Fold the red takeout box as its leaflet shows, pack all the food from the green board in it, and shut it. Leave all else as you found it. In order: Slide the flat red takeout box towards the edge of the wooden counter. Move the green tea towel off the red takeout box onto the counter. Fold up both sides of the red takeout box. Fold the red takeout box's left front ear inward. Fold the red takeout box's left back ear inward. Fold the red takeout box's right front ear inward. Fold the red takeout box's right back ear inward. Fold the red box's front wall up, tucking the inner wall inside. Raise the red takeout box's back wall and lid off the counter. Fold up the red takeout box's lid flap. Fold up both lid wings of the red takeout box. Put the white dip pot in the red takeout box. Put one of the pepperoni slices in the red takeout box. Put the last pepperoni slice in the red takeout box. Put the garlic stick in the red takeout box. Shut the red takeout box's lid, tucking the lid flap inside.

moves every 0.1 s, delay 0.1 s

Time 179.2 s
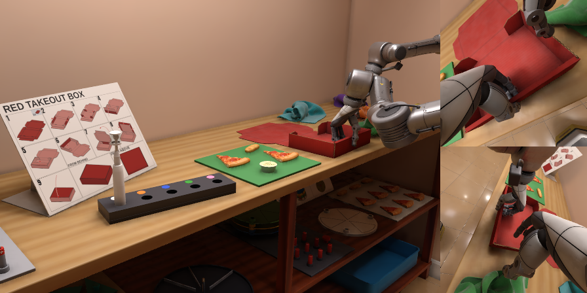C517 R641586657519598509412521458046t512508633i517593634m506547580r489544572e740519671 L619608624529591471565459436007t517459632i523436634m506435634r489437630e621567534

Lt496471487i498521491m500510496
L502501496502500502500t496471487m500511496
L504502492506500506500t496471487
L505503490509500509500t495471487i500521491
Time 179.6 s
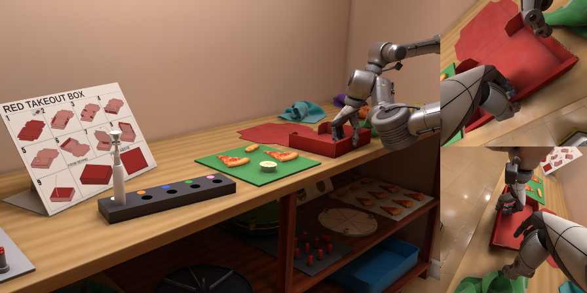C517 R641586657519598509412521458046t512508633i517593634m506547580r489544572e740519671 L620609623525594475567465434006t517459632i521437634m507436634r489437629e620570531

L505504489510500510500t495471486
L505506489509500509500t495471486i499521490
L505507490509500509500t494472487i498521491m499510496
L505507490509500510500t494472487i499522490r500503500
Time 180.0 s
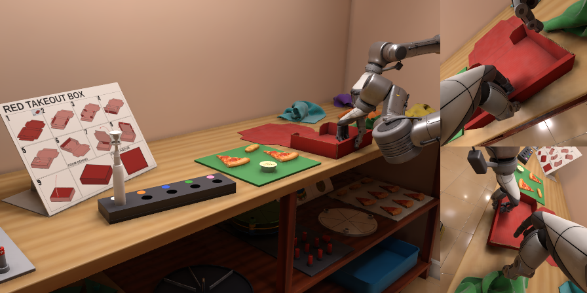C517 R642586657519598509412521458046t512508633i517593634m506547580r489544572e740519671 L621609620510599490570486430004t518457631i522437634m507437634r489437629e618576522

L505508489509500510500t493473487
L504508492507500506500t493473487i494519492m499510495
L502508495t504468484i491516493m499509496
Lt504468485i492517493
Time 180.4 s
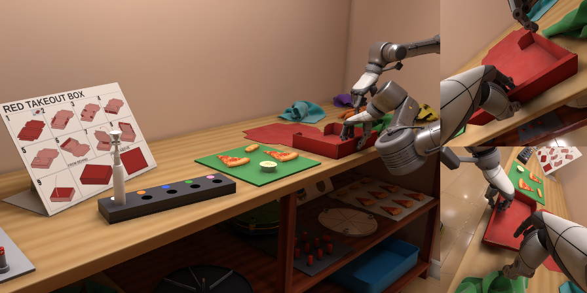C517 R642586657519598509412521458046t512508633i517593634m506547580r489544572e740519671 L622609619500600501571501430003t518457631i526438634m506436634r489435631e618581516

Lt503470485i495519491
R499500498 Lt503470484
R503501485500502501500 Lt503470484
R509504466499505502500 L499507497t503470484i499520491
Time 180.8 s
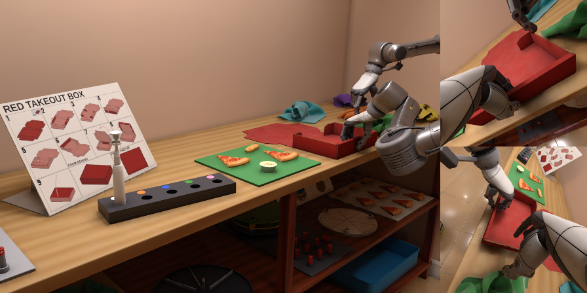C517 R642586655519598509411521459046t512508633i517593634m506547580r489544572e740519671 L622609619500600501571501429003t518456631i522437634m506436635r489435631e618580516

R512506454499506502500 L499507497499499500500t503470484
R512506453499506502500 L499506497t503470484
R508504467 Lt503470484
R503501485499501501500 Lt503470484
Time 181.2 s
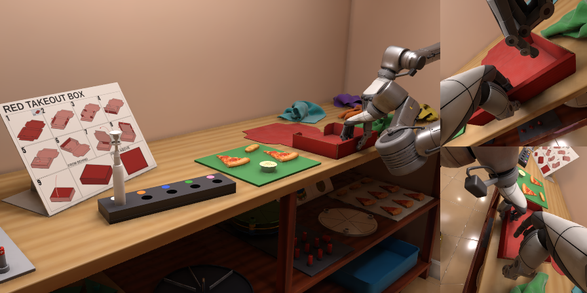C517 R647589637516598507408518466046t512508633i517593634m506547580r489544572e743521672 L622609619499600501570501429003t518456631i522437635m506436635r489435631e618580516

Lt503470484
Lt503470484
R500500499 Lt503470484
R500503499500502500500 Lt503470484
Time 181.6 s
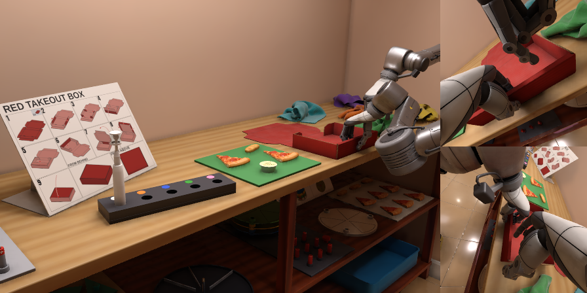C517 R647589637516599506408517466046t512508633i517593634m506547580r489544572e744521672 L622609619499600500570501429003t518456631i522437635m506436635r489435631e618580516

R501508499500505500500 Lt503470484
R501512499500505499500 Lt503470484
R501514499 Lt503470484
R500510499 Lt503470484
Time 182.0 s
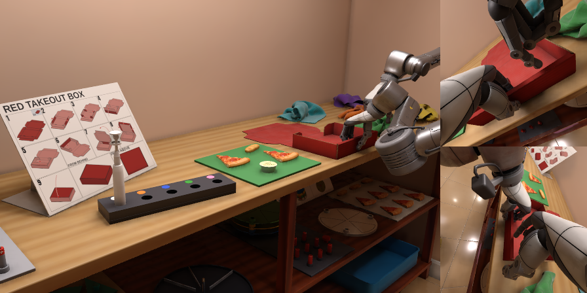C517 R647594637517598505406518471046t512508633i517593634m506547580r489544572e744524672 L622609619499600500570501429003t518456631i522437635m506436635r489435631e618580516

Lt503470484
Lt503470484
Lt503470484
Lt503470485
R500502499 Lt503470485
R500505499 Lt503470484
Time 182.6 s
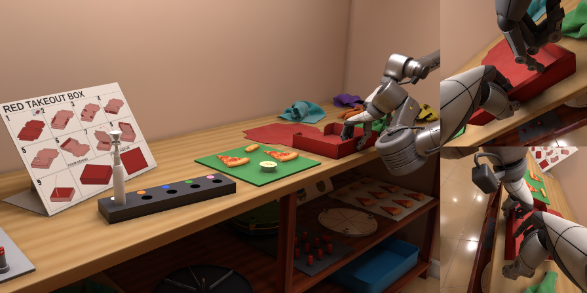C517 R647595637517598505406517471046t512508633i517593634m506547580r489544572e744525672 L622609619499600501570501429003t518456631i522437635m506436635r489435631e618580516

R500506498 Lt503470484
R500509499 Lt503470485
R500511499i500502501 L499506497t503470485
R501513499 Lt503470485
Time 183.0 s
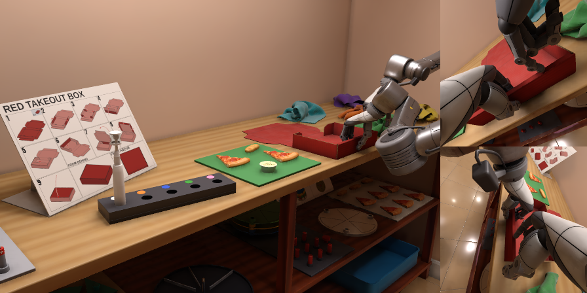C517 R647596636515599505406515471045t512508633i516590634m506547580r489544572e744526672 L623609619499600501570501429003t518455631i522437635m506435635r489434631e618580516

R502516500i500505501 L499507497t503471485i499521491
R503517500i500507501 Lt503471485
R504518500i500509501 L498507498t503471485
R503519500i501510502 Lt503472485i500522490m499512494
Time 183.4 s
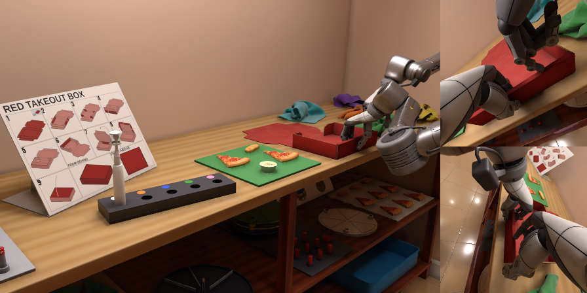C517 R646596636512599504405513470044t512508633i515588634m506547580r489544572e745527672 L623609618499600501570501429003t518455631i521436635m506435635r489434631e618580516

R503519501i501511502 L498508498t503472485
Ri501513502 Lt503472485
Ri501514501 Lt503472485
Ri501516500 Lt503472486
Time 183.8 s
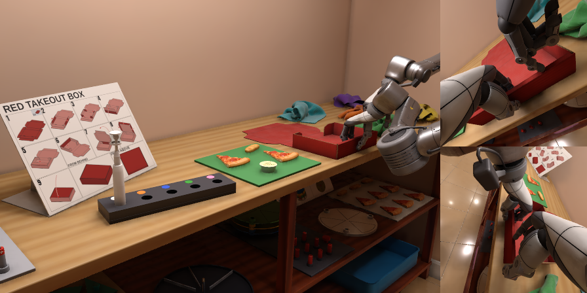C517 R646596636511599504405512470043t512508633i516587635m506547580r489544572e745528672 L622609618499600501571501429003t518455631i525436635m506435635r489434631e618581516

Ri502517500 Lt503472486
R503505500i502518500 Lt503472486
R502485501i502519499 Lt503472486
R494473508 Lt503471485i497521491m500511495r500505498
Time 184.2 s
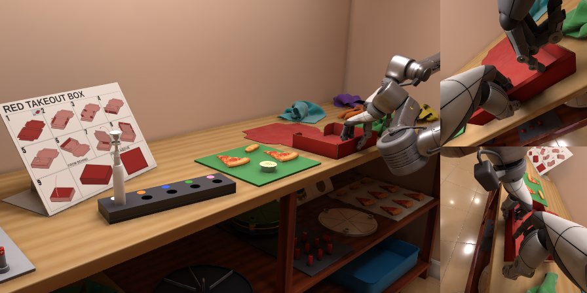C517 R647594637514599504406515471051t512508633i517602635m506547580r489544572e745526672 L622609619499600501571501429003t518456631i525437635m506436634r489435631e618581516

R487471519i499497500 L499506497t503470484i497520491
R482480530i498489501 L500506497t503470484
R479489538i499489500 L500505497t503470485
R477494541 Lt503471485
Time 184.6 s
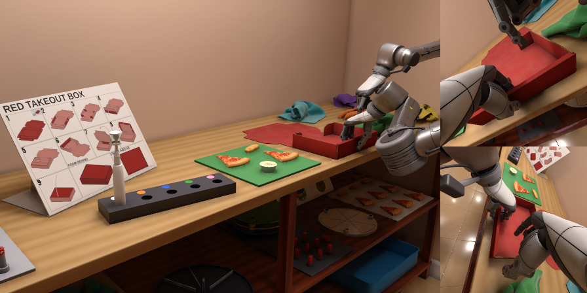C517 R640585650517598504406518471047t512508633i516596635m506547580r489544572e740521671 L622609618499600500571501429003t518455631i525437635m506435635r489434631e618581516

R476495541e478499495 Lt503471485
R484496528e483499496 L499506497t503471485
R493497511 Lt503471485
R499499501 Lt503471485
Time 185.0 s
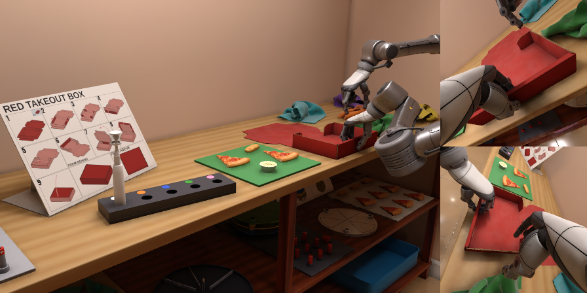C517 R633584662517598504406518471046t512508633i516594634m506547580r489544572e735520670 L622609618500600501571501429003t518455631i525437635m506435635r489434631e618581516

R500500499501500501500 L500505497t503471485
Lt503471485
R500500498 L499506498t503471485
L500506498t503471485
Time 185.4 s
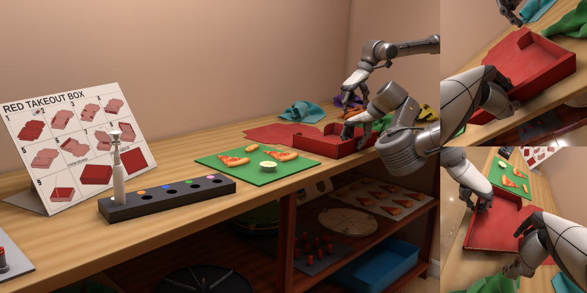C517 R633584662516599505406517471046t512508633i516594634m506547580r489544572e735521670 L622609618500600500571501429003t518456631i525437635m506435635r489434631e618581516

L501506497t503471485 B501500500
L502506496t503471485 B502500500
L503506496t503471485 B504500500
L504506495t503471485 B505501500
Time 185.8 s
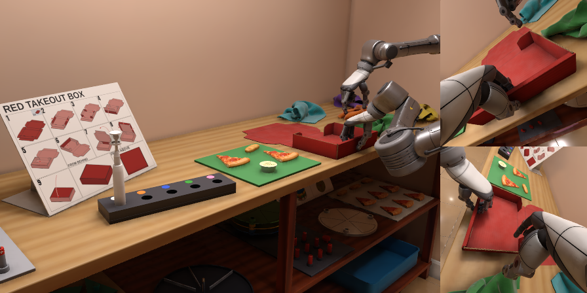C517 R632584663516599505406517471046t512508633i516594634m506547580r489544572e734521671 L622609618499600501571501429003t518455631i525437635m506435635r489434631e618581516

L505506494t503471485 B506501499
L505506494t503471485 B507501499
L506506493t503471485 B508501499
L507506493t503471485 B509501500
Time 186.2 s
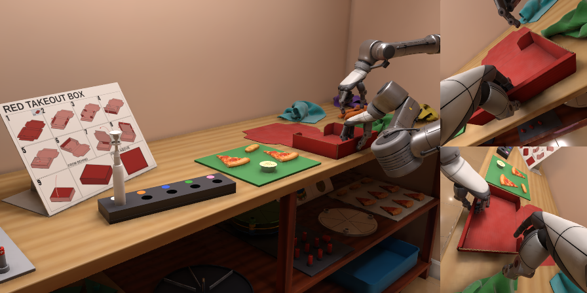C517 R630584664516599505406517471046t512508633i516594634m506547580r489544572e732521672 L622609618499600501571501429003t518455631i525437635m506435635r489434631e615582517

L508506493t503471485 B509501500
L509506492t503471485 B510501499
L509506491t503471485 B512502499
L511506491t503471485 B513502499
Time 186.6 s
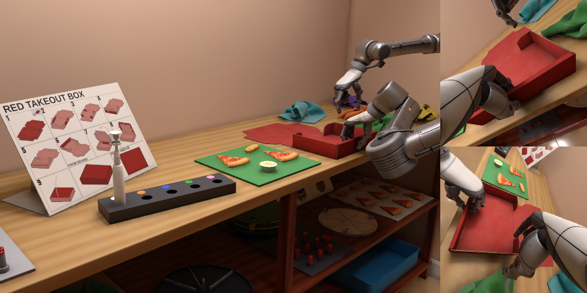C517 R626584666516599505406517471046t512508633i516594634m506547580r489544572e728521674 L622609618499600501571501429003t518455631i525437635m506435635r489434631e612584519

L511506490t503471485e502504497 B513501499
L511506490t503471485e502504497 B513501499
L512506490499499499500t503471485e503505498 B514502499
L513506490t503471485 B515502499
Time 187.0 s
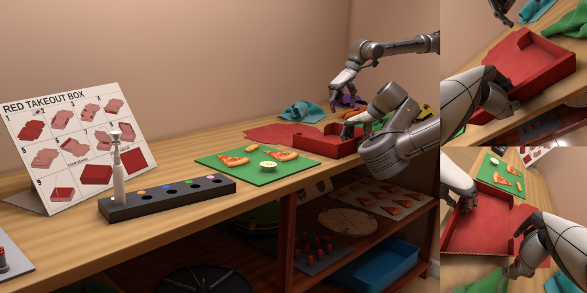C517 R621584670516599505406517471046t512508633i516594634m506547580r489544572e723521677 L623609618499600501571501429003t518455631i525437635m506435635r489434631e608585521

L513506489t503471485m499512495 B516502499
L514506489t503471485 B516502499
L514506489499499500500t503471485 B516502499
L514506489t503471485r500504499 B517502499
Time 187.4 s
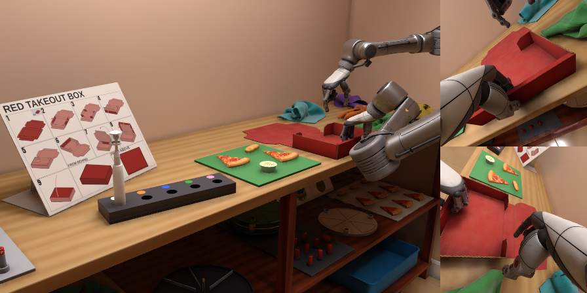C517 R615584673516599505406517472046t512508633i516594634m506547580r489544572e718521680 L622609618499600501571501429003t518455631i525437635m506435635r489434631e603588524

L514506489t503471485 B517502499
L514506489499499499500t503471485 B517502499
L514506489t503471485 B517502498
L514506489t503471485r500505499 B517502498
